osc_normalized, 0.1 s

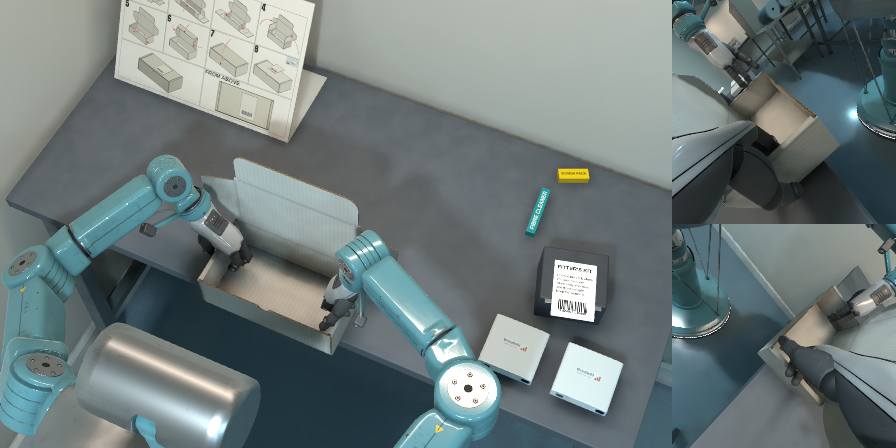R 534 -51 901, 18 -47 -87, -6 87 -48, 0, tips 64 96 80, 23 81 105, 5 82 110. L 529 257 834, 1 9 -100, -10 99 9, 25, tips 15 -27 124, 21 -67 126, 5 -67 125. Base. Camera -143 -414 2454, 44 28 -85, 51 -86 -1

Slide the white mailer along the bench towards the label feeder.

[0.001, -0.002, -0.005, -0.001, -0.002, -0.003, 1.00, 0.000, 0.000, 0.000, 0.000, 0.000, 0.000, 0.000, 0.000, 0.000, 0.000, 0.000, 0.000, 0.000, 0.000, 0.000, 0.47, 0.000, 0.000, 0.000, 0.000, 0.000, 0.000, 0.000, 0.000, 0.000, 0.000, 0.000, 0.000]
